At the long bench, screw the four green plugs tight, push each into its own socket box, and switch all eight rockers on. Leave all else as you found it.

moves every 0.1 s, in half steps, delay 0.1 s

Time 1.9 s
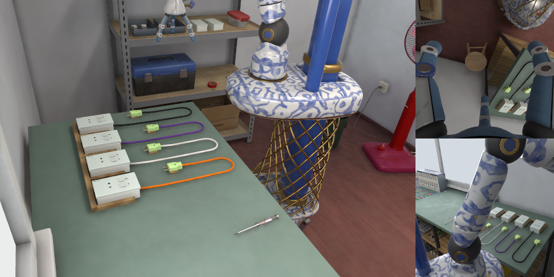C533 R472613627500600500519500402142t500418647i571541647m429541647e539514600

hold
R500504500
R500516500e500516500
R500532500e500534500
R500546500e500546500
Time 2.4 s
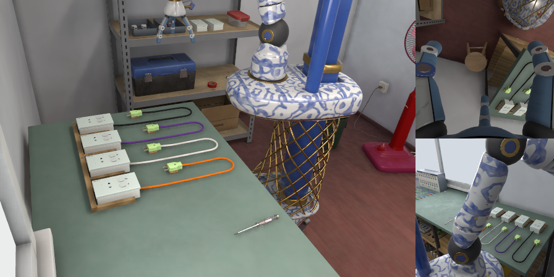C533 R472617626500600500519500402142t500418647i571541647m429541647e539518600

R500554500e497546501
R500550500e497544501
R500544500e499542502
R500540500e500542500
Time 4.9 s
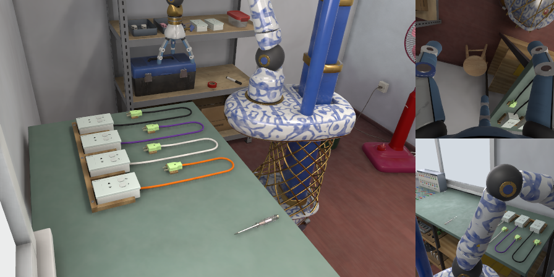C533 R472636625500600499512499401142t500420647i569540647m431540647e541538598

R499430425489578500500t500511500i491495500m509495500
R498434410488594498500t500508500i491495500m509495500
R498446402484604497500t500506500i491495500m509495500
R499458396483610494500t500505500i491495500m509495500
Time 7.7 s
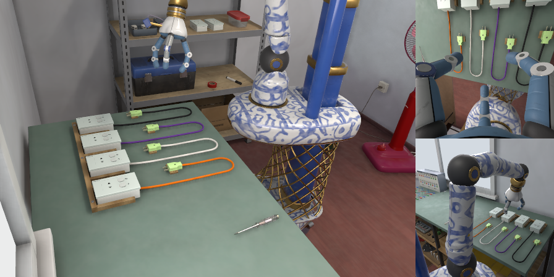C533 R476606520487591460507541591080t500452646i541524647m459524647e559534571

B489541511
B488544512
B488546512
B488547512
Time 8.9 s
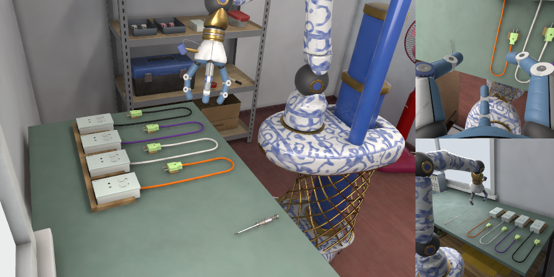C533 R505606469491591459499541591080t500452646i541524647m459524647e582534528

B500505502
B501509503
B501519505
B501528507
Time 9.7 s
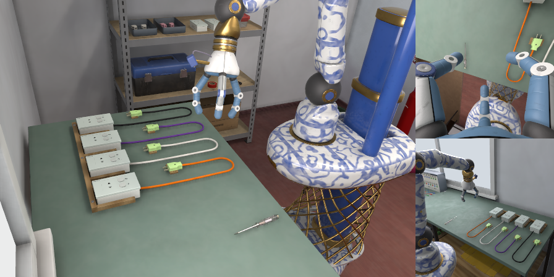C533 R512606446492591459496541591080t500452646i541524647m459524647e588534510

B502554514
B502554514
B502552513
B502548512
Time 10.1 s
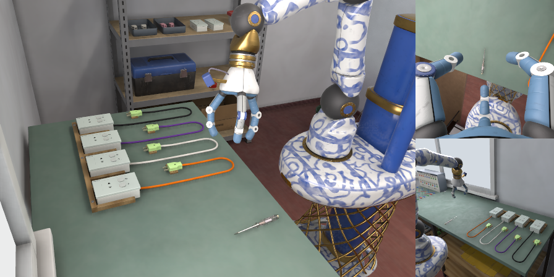C533 R523606418494591459492541591080t500452646i541524647m459524647e596534483

B502542511
B501535509
B501527507
B501518504
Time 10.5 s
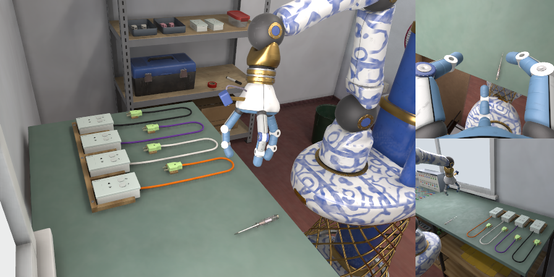C533 R530606401495591459489541591080t500452646i541524647m459524647e602534468

hold
hold
hold
hold
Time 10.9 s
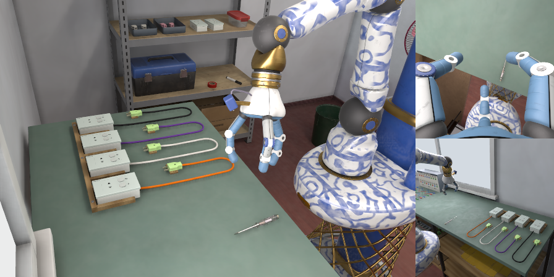C533 R531606399495591458489541591080t500452646i541524647m459524647e602534466

R501500498
hold
hold
R503500503502486505500t500505499i495498498m505498498
R506502506506468513500t500510493i491495491m509495491
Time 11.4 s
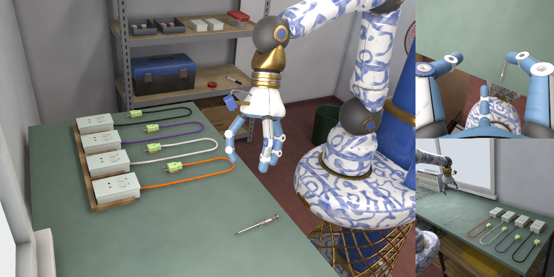C533 R531606399496591459485540590078t500453646i540523647m459523647e602534466

R513506511509446522500t500512490i490494489m511494489
R517510512512430527500t500512488i490494488m510494488
R520514516515418531500t500511492i490494493m510494493
R520518516515414531500i495497497m505497497
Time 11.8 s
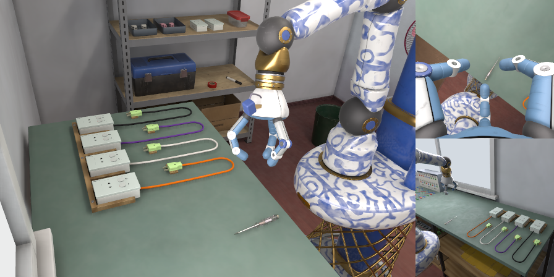C533 R534609402496593464440526575046t500469634i527516634m473515634e604533466

R520522516515412529500t500504499
R520526516514414526500t500503500i497498500m503498500
R518532515514412526500t500500501i498499499m502499499
R520536516515410524500t500501500i488493493m512493493
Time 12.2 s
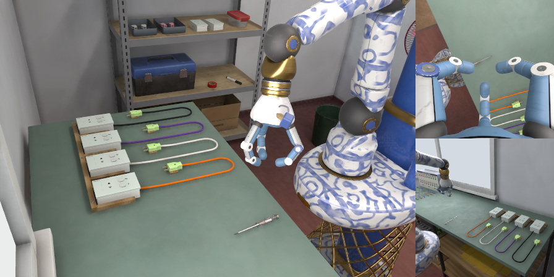C533 R538614406497596472403504525037t500473633i523513633m477513633e606533466

R520538516514410522500t500502500i499499500m501499500
R520540516514412520500
R520546516513410517500
R520550516513408517500
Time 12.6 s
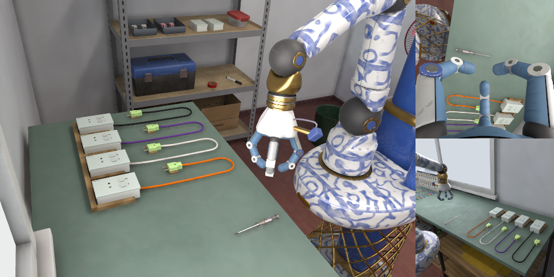C533 R542622409498598479405491469032t500475633i521512632m480511632e606533466

R518552515512410515500m499501500
R520556516512410513500
R520560516513408511500
R521562514513408511500
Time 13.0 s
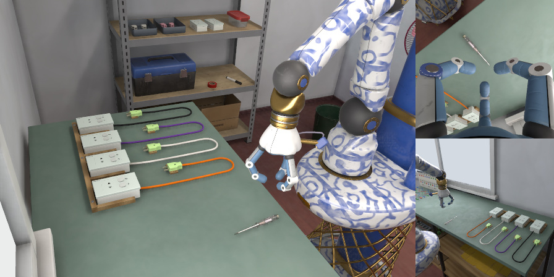C533 R547635412499599487453488413034t500475633i522512633m478512633e603534465

R521566514512410508500
R520570516513408507500
R520572516511410504500
R519570513510414501500
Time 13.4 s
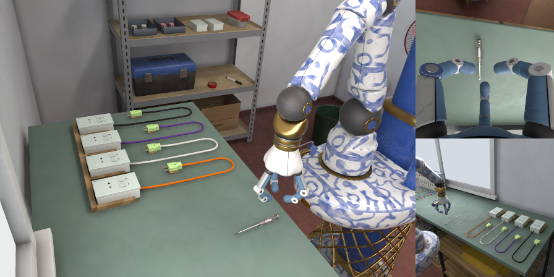C533 R551650416500600495516496401034t500475633i522512633m478513633e596535462

R515556512508432501500
R510538508506452502500
R507518505504476501500
R504506501502492501500
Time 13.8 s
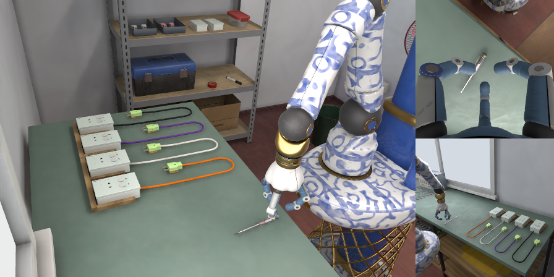C533 R553659418500600500551500414034t500475633i522512633m478513633e590537460

R500500500
hold
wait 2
R494512498
R489526496500502500500
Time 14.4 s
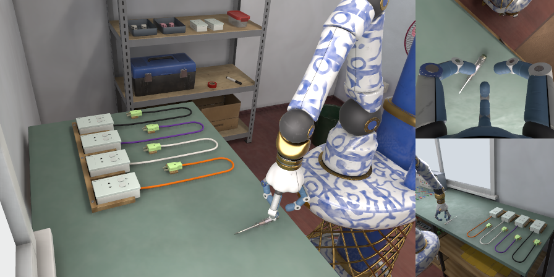C533 R553659418500600500551500414034t500475633i522512633m478513633e590537460

R486540493500504500500
R486546493500506500500
R489540496
R492528497
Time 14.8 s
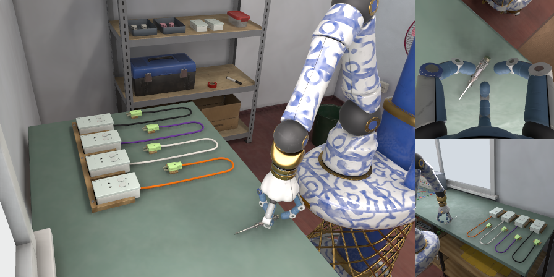C533 R550667416500600501549500413034t500475633i522512633m478513633e580541455

R498518499
R500512500
R500512500
Rt500499501i500501501m500500501
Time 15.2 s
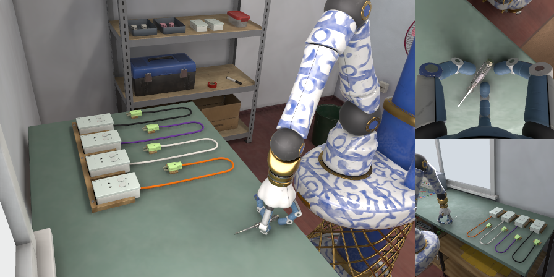C533 R549670416500600500549501413034t500475632i522512631m478513631e579542454

hold
Ri500501502m500500502
Rt500500501i499500501m501500501
R502506501t500504499i495498498m505497498
R503502503t500506498i492496497m508495497
Rm506496497
R502498501t500501500i497498499m503499499
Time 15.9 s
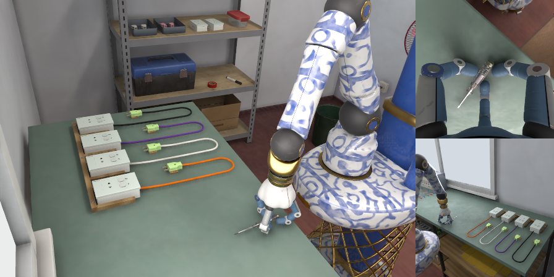C533 R550670417500600500549501413021t500480630i516509629m485509629e579542454

R500498500t500494503i506504504m493504504
Rt500496503i500500504m501499504
Ri494497503m506496503
Rt500502500i499499500m501499500
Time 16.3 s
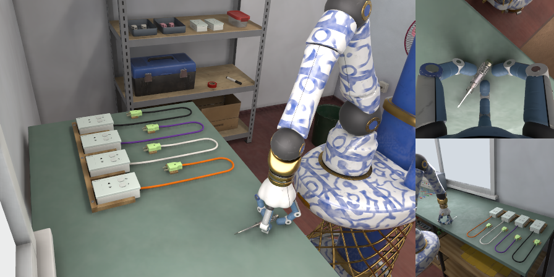C533 R550670416500600500549500413023t500477632i516509632m485509632e579542455

Rt500507499i497498498m503498498
Ri498498498m502499498
Rt500505499
hold
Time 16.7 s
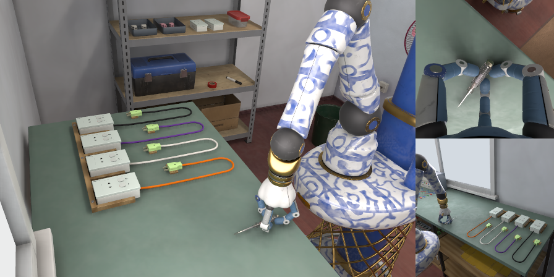C533 R550670417500600500549501413016t500482632i513508631m487508631e579542455

Rt500503499i498498499m502498499
hold
Rt500504499
hold
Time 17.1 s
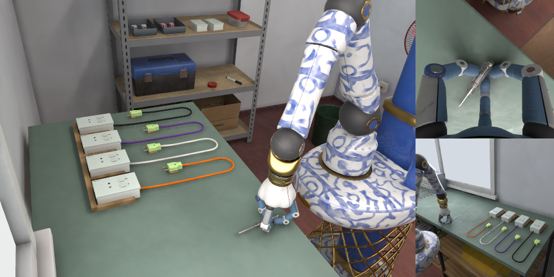C533 R550670417500600500549501413016t500482632i513508631m488508631e579542454

R500496500t500503499m500498499
R500488500i500499500m500498500
R499476496496504499500t500502499m499499500
R496464488491510495500
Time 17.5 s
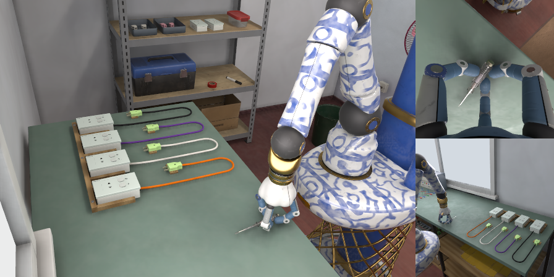C533 R550668416500600500549500413016t500482632i513508631m487508631e580541455

R488460473481524489500
R482464454467540480500t500501500
R479468438457552470500m500499500
R476470430454556463500e445522547
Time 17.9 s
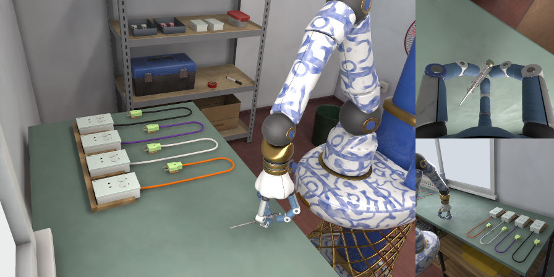C533 R547660407510597478523476406017t500482633i513508631m487508631e579541462

R473470425454556456500t500502499i501499500
R473468425456556451500
R475466426458552445500
R476462424460548439500
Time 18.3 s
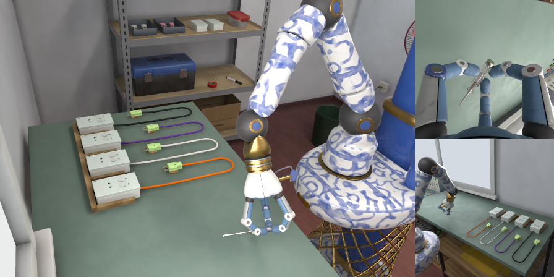C533 R543652390525579444473450418017t500482633i513508631m487508631e565548471

R476456424461544435500
R477452422463540432500
R476456424464534428500
R476468424465528424500
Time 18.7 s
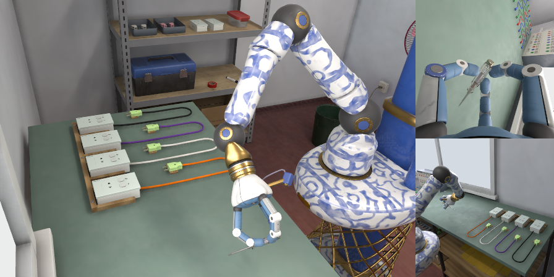C533 R538642373536546419430456444017t500482633i513508631m487508631e551561476

R477482422468522423500
R478496422468516423500
R483504433473510433500
R489506452479506450500
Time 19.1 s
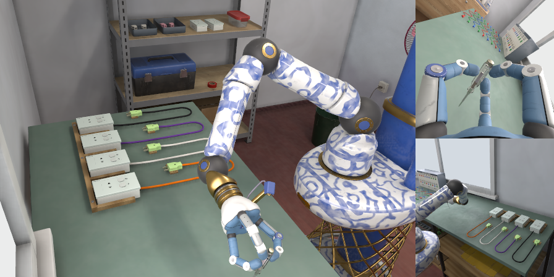C533 R533639358540507409409489459017t500482633i513508631m487508631e536584473

R495504471488504468500
hold
hold
hold
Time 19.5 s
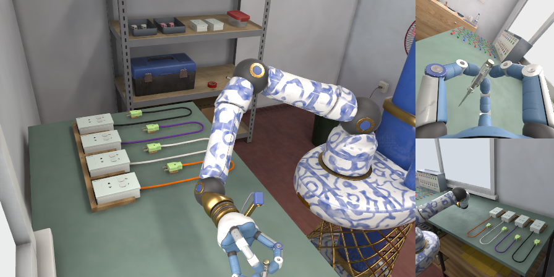C533 R532639354539497408408500461017t500482633i513508631m487508631e533592472

R500516500
R500526500502500501500
R501522503511500506500
R502510505523500514500
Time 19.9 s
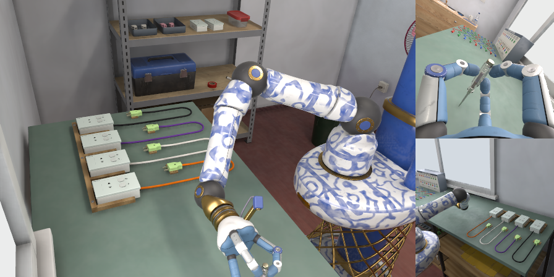C533 R532642354539498408408500461017t500482633i514508631m487508631e533593471

R504506506530500517500m499500500
R505504504533500516500
R503502503533500516500
R504502501535500516500
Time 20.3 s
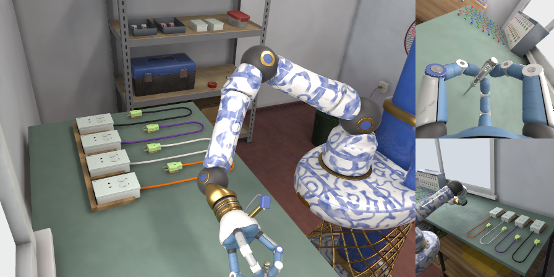C533 R533644355537525411408498461018t500482633i514508632m486509632e539578468

R504502501535500516500
R502502501537502515500
R502502501537502515500
R503502499535500514500
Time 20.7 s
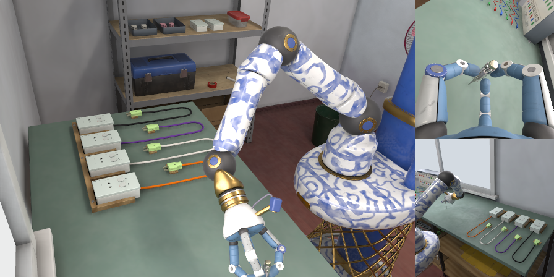C533 R534645356533550420408498461018t500482632i514508632m486509632e549564460

R501500498535500514500t500501500i499500500m501498500
R500500500536502517500
R501500498536502517500
R501500498535500516500t500501500i499499500
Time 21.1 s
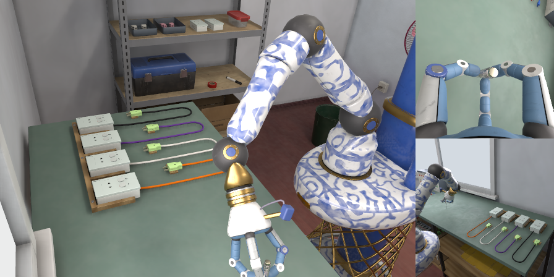C533 R534646356525572435408497461016t500483632i513509632m487508632e560556449

R499502497537500515500
R499502496539502516500
R500500494539502516500t500501500i499499500
R500500494541502516500
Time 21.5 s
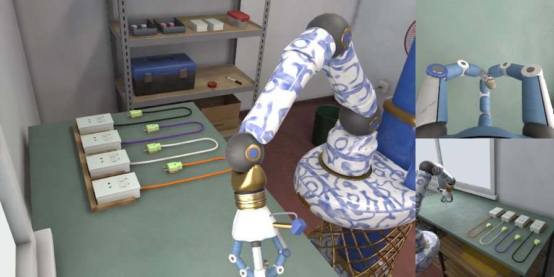C533 R533647356516589457408498461015t500484632i513508632m487507632e569554438

R498502493542502515500
R498502493542502515500t500504500i498498501m502499501
R498502493542500515500t500501500i499499500m501499500
R502504494540500514500t500501499
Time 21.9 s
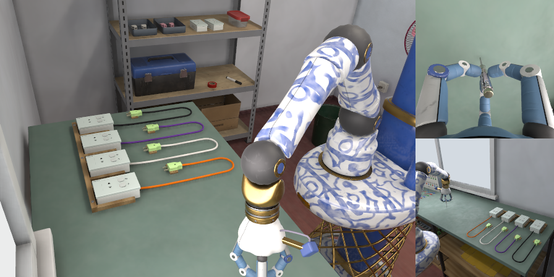C533 R533647355506599484408499461012t500486633i512507633m488507632e575557426

R501504496526500509500t500501499i498499499m502499499
hold
hold
hold
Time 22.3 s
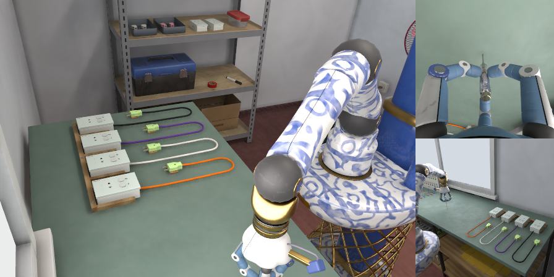C533 R533648355502600496408500461011t500486632i511507632m488507632e577561421

hold
hold
R501502504506500502500
R502504507509500505500
R502504505507500505500
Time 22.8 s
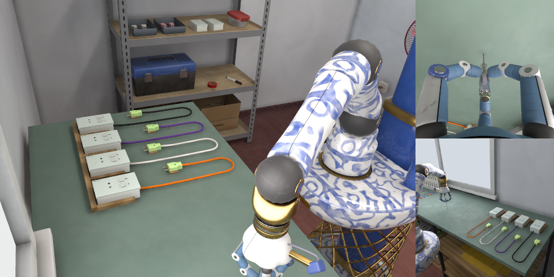C533 R533648356500600499408500461011t500486632i511507632m488507632e577561420

hold
hold
hold
Rt500506497i493495495m508495495
Rt500513492i484490486m517490486
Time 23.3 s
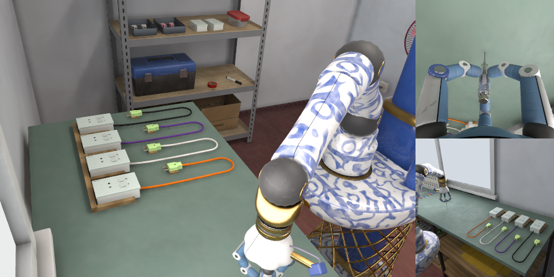C533 R533648356500600500408500461010t500486632i510506632m489507632e578561420

Rt500520485i476486475m524486475
Rt500519486i477486476m523486477
Rt500517487i478487478m521487478
Rt500515489i480487481m520487481
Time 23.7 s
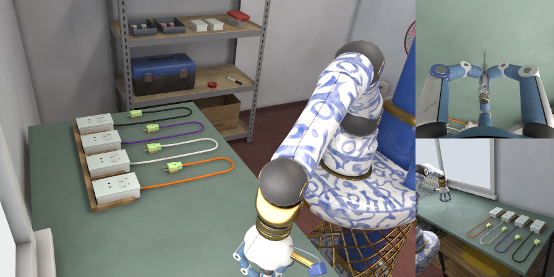C533 R533648356500600500408500461009t500487632i510507632m490507632e578561420

Rt500514490i481488483m518488483
Rt500513491i483489484m517489484
R500492500t500512492i484489486m516490486
R500452500i485490486
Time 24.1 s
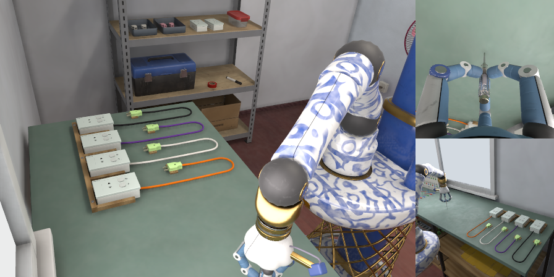C533 R533648356500600500408500461009t500487632i510507632m490506632e578561420

R500414500t500511492i485490487m515490487
R500430500m515491487
R500474500t500511493i486490488m514491488
R500498500
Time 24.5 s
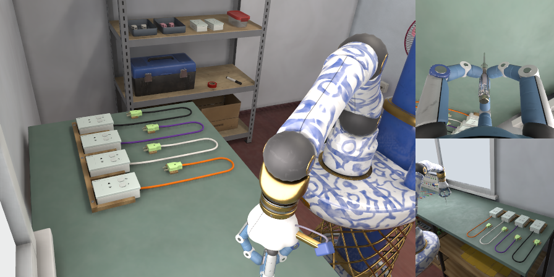C533 R533636356500600500408500461009t500487632i510506632m490506632e579558422

Rt500510493
Ri486491488
B500495500
B500485500
B500473500
